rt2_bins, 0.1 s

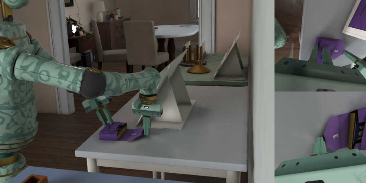R 577 -136 20, -6 3 -100, -91 41 7, 0. L 436 -32 38, 38 -18 -91, 83 -38 42, 17. Base. Camera 340 -1429 530, 15 95 -26, 98 -17 -5

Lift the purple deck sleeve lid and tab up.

0 126 129 128 132 138 128 255 128 128 128 128 128 128 218 128 128 128
